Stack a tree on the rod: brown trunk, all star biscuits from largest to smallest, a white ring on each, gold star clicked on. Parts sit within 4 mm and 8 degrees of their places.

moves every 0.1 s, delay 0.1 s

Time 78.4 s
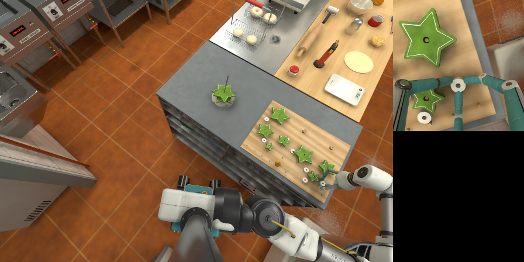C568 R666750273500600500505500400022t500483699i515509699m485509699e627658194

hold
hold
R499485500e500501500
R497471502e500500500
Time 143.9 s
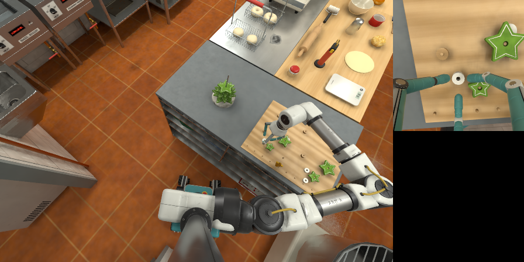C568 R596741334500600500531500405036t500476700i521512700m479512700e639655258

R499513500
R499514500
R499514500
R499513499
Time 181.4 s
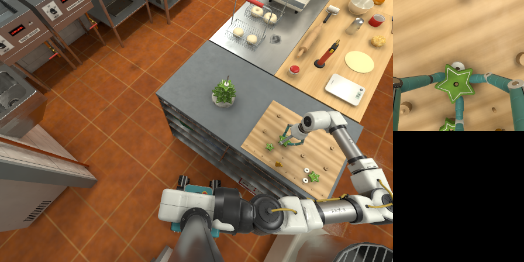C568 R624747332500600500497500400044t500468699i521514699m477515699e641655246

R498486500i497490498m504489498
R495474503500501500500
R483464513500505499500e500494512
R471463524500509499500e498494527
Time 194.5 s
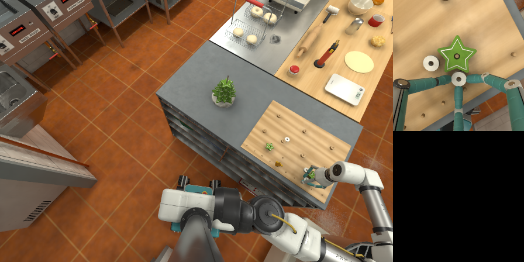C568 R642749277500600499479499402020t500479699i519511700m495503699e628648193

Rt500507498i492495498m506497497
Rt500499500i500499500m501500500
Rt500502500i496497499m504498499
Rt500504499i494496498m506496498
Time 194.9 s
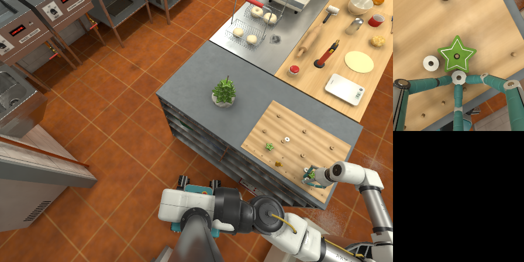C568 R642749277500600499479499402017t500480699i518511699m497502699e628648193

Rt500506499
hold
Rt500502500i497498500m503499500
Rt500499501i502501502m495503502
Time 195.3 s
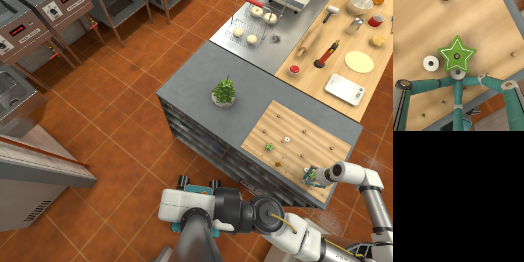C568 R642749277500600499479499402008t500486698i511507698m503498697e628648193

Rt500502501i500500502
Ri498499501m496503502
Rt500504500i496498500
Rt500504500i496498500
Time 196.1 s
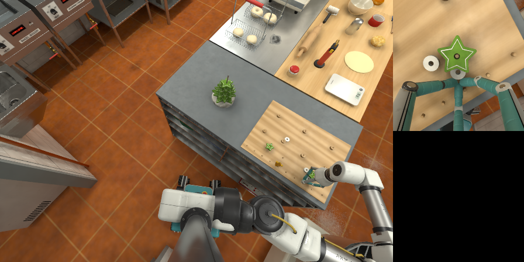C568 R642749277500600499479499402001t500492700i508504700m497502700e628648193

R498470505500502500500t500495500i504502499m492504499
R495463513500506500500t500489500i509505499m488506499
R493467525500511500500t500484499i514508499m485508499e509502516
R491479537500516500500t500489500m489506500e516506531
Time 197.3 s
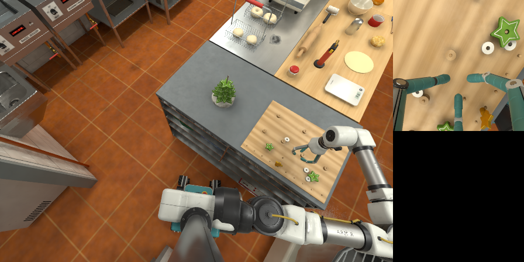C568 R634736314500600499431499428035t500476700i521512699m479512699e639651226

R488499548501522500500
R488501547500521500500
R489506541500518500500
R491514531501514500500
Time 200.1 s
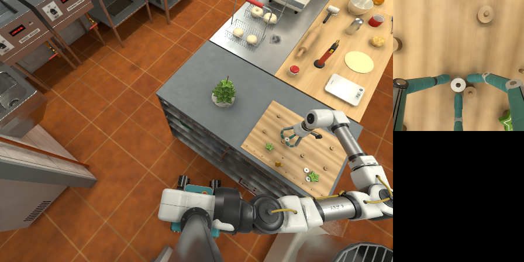C568 R629750335499600500411499455035t500476700i521512699m479512699e640655250

Rt500506500m504498500
Rt500506500i496498500m504498500
Rt500501499i496498500m504498500
Rt500500499i496498500m504498500
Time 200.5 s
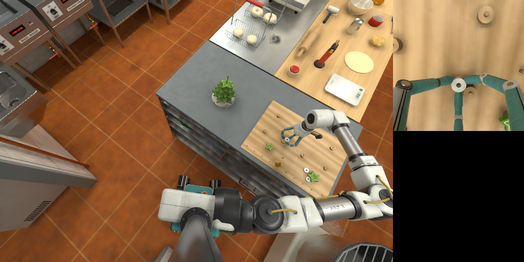C568 R629750336499600500411499455024t500482700i516509699m484509699e640655250

Rt500504499i498499499m502499499
Rt500509498i494496497m506496497
hold
Ri494496498
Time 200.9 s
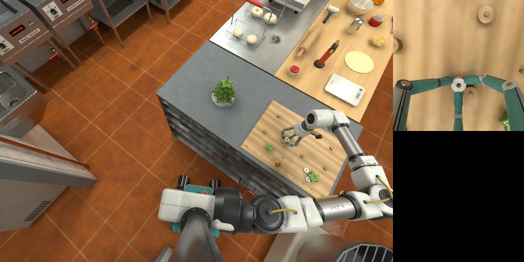C568 R629750335499600500411499455022t500483699i515509699m485508699e640655249

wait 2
R498485499
R496472501
R487460508500497500500
R475456518500495500500
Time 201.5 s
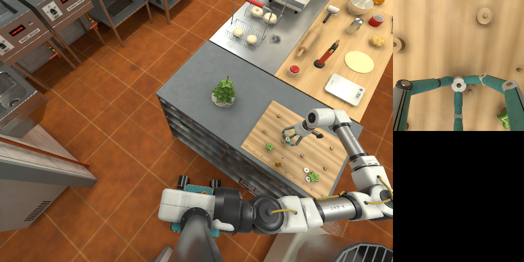C568 R629745336499600500411499454021t500484699i516509699m485508699e640654249

R464458528500492499500t500505499m506498499
R457462534500491499500
R454465535500490499500e492494543
R453466536500489500500e490491544
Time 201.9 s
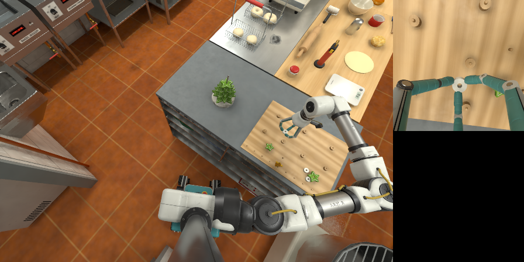C568 R619732344500600500415500448021t500485699i516510699m485508699e639653257

R453466536500489500500t500504499i495495498m505499498
R453466536500489500500t500503499i495496499m505500499
R453467536500490500500i495496498
R453467536500490500500i493495498m503499499
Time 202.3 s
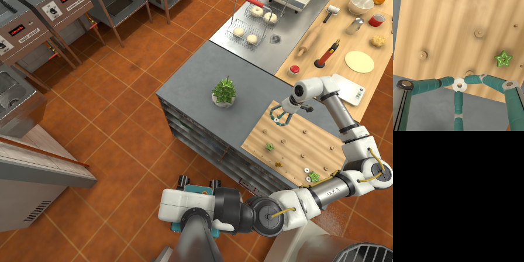C568 R601719358500600500423500436021t500485699i517510700m486509699e633648278

R453467536500490499500
R453467536500489499500
R453466535500489499500
R453466535500489500500
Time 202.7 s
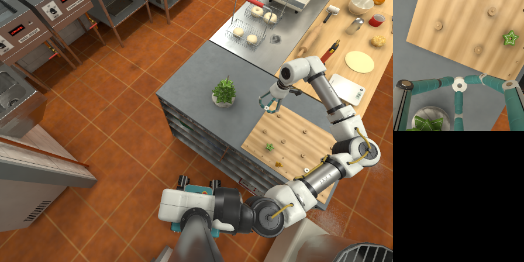C568 R586708371501600499432500427021t500484699i516509699m486509699e624644295

R453466536501490500500
R453467536501490500500
R453468536501490499500
R452469536500490499500
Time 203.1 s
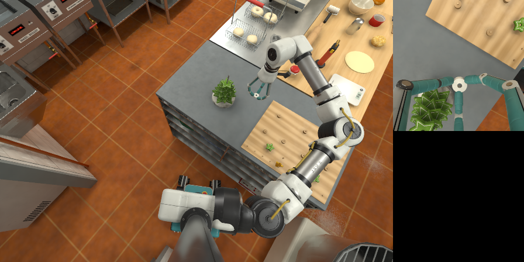C568 R572698382501600499441500420021t500484699i516509699m486509699e614640306

R451474537500491500500
R449479539501493500500
R448487540
R449495539501498499500
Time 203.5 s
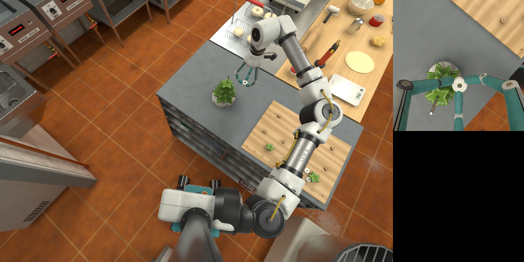C568 R556689395501600499450499414021t500484699i516509699m486508699e597635319

R458505531t500504499i493495497
R470512522t500505499i492494497m504499499
R484511511t500504499i493495498m503500500
R493506504i495496498m502500500
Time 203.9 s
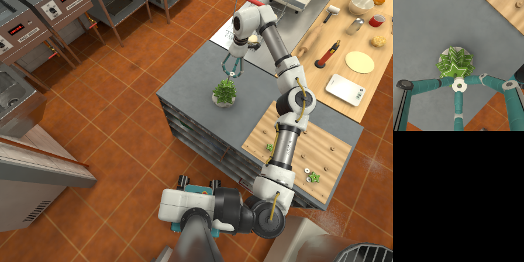C569 R541690407502600499451500413020t500485700i515509699m487508699e578634329

R498501500
Ri494495498
hold
hold
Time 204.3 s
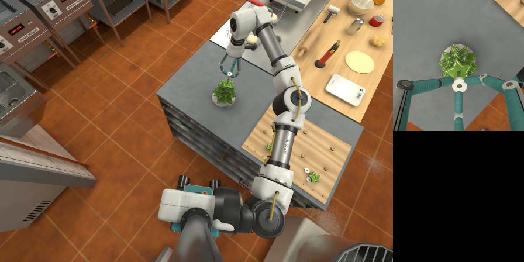C568 R540691408502600499451500413020t500485699i515510699m486509699e578635329

hold
hold
R498499498
hold
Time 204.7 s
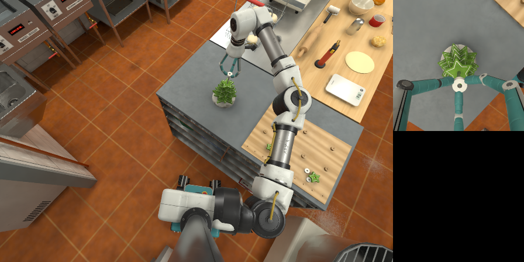C568 R540691408502600500451500413021t500485699i516510699m486509699e578635329

hold
hold
R499501499500500502500
R500504500500500504500t500503499i494495498m504499499
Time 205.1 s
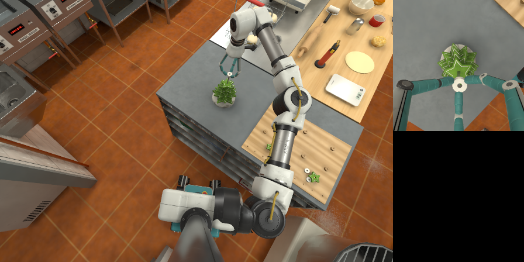C568 R540692408501600500451500413022t500485699i516510699m485509699e578635329

R500507500
R500509500
R498514499
R498521499
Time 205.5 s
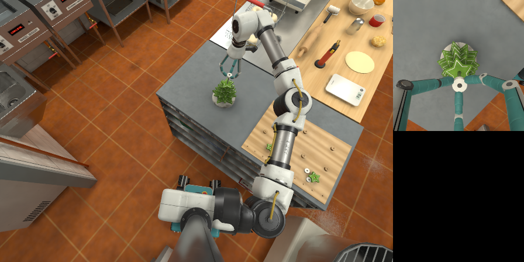C568 R540694409498600499451499413022t500484699i516509699m485509699e579637329

R499530499
R499535499
R499531499
R498522498t500503499i495497498
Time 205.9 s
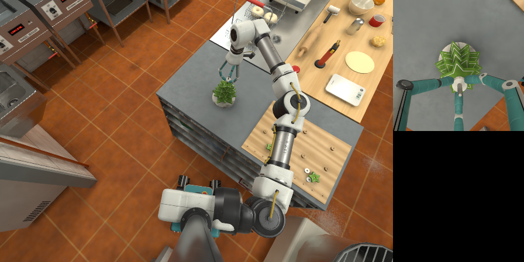C568 R540706409498600499451498413022t500484699i516509699m485509699e581643329

R499511498t500501500i498499500m501500500
R499504498500500500500t500499500i501500500m499500500
R499500499t500499500i501500500m499501500
Rt500498500i501501500m498501500
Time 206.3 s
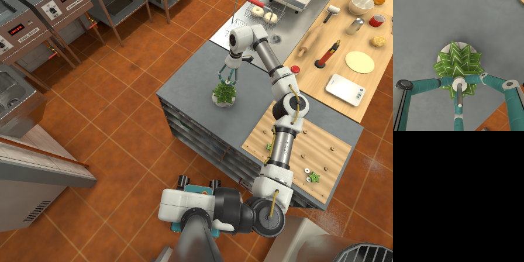C568 R540710409498600499451498413024t500483700i518510700m484510700e581645329

Rt500497500i502501500m498502500
Rt500493500i504503500m495503500
Ri503502500m496502500
Rt500497500i501501500
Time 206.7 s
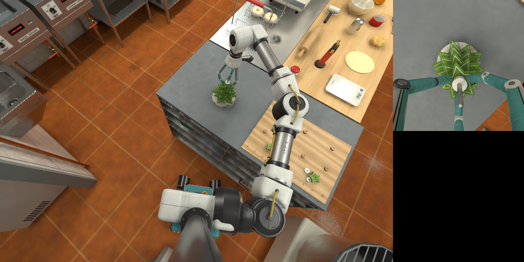C568 R540710409498600499451498413034t500477700i521512700m481512700e581645329

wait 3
R502488493t500496500i503502500m496502500
R507479486
R517477470e535489482
R527484455t500499500i502501500e551492473
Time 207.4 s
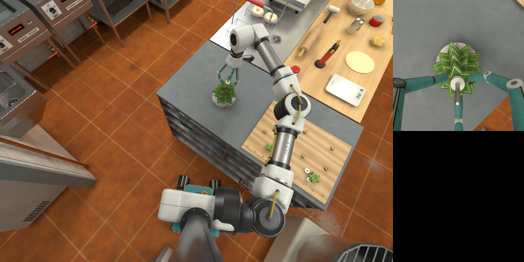C569 R541707407498600499451498413042t500472700i523514700m476514700e583643328

R537495446499502500500t500494500i506503500m494503500
R542503445499504500500t500494500
R544508446499506500500
R544511448499507500500
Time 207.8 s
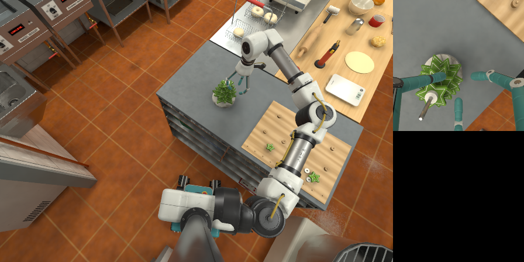C568 R553704391498600500450499414054t500467700i529517700m471517700e603642317

R545511449499507500500
R545512449499507500500
R545512449499507500500
R545512449499507500500
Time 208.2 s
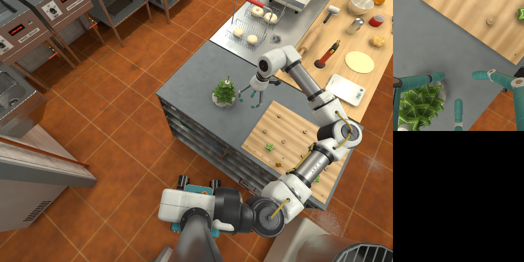C568 R570709372498600500442499419056t500466700i530517700m470517700e623646296

R545511449499507500500
R546512449499507499500
R546512449499507499500
R545512449499507499500
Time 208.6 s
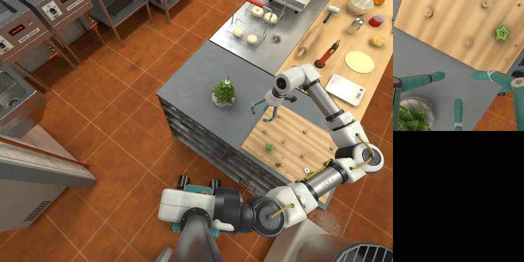C568 R584713357498600500436499423056t500466700i530517700m470517700e632648281

R545511450499507500500
R545512450499507500500
R545512450499507500500
R545511449500507499500
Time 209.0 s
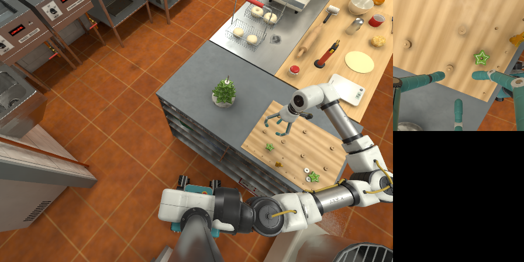C568 R602718337498600500429499430056t500466700i530517700m470517700e640650254

R545511449500507499500
R545511449500507499500
R546512450499507500500
R546512450499507500500e493500440
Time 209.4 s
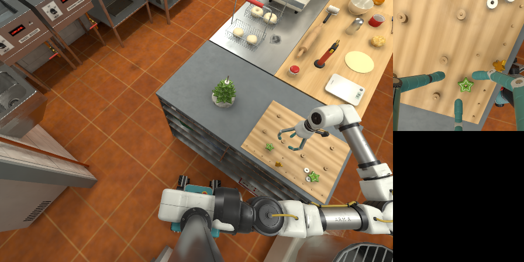C568 R618723320499600500423500436056t500466700i530517700m470517700e640650231

R546512450500507499500e490501442
R545512449500507499500e488503444
R545511449500507499500
R544512449500507500500
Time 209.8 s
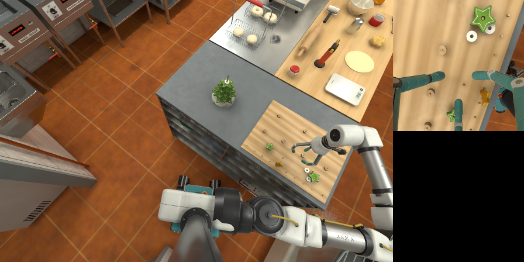C568 R635727303499600500418500443056t500466700i530517700m470517700e636651212

R545514450499507499500
R542516453499507499500
R533521463500505499500
R522525475500504499500e493502485
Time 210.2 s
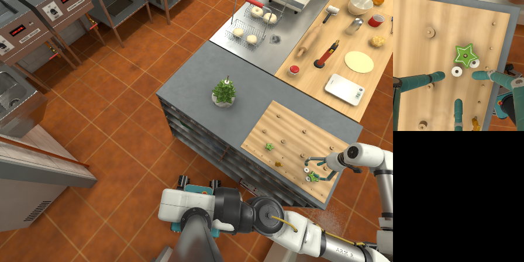C568 R650733287499600500413499450056t500466700i530517700m470517700e631650199

R511519486
R504510495
hold
R498499500500500500500
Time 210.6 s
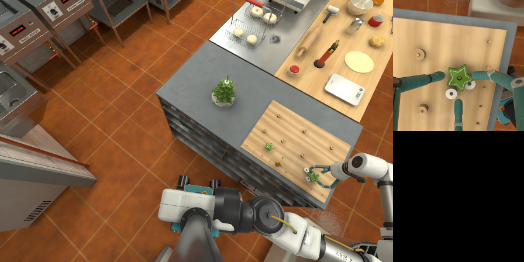C568 R655739282500600500412500452056t500466700i530517700m470517700e630651197

hold
hold
R498504500
R498509500
R498513501
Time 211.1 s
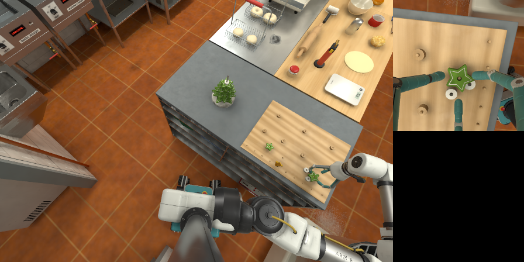C568 R654740282500600500412500452056t500466700i530517700m470517700e630651198

R499513502
R499513501
R499513500
R499509500
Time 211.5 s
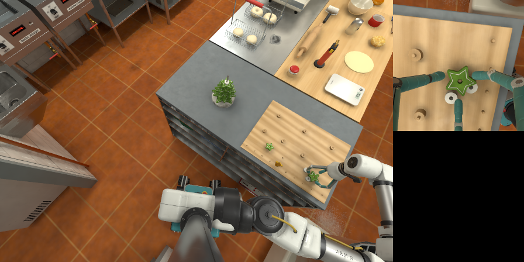C568 R654745282500600500412500452056t500466700i530517700m470517700e631650199

R499504500
hold
Rt500503500i497498500m503498500
Rt500506500i495497500m505497500
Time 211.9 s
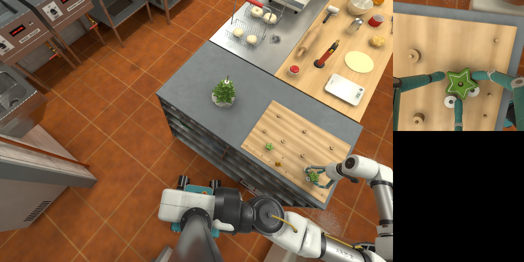C568 R655747283500600500412500452056t500466700i530517700m470517700e631650199

Ri495497500
Rt500506500i495497500m505497500
Rt500506500i495497500m505497500
Rt500501500i499500500m505497500
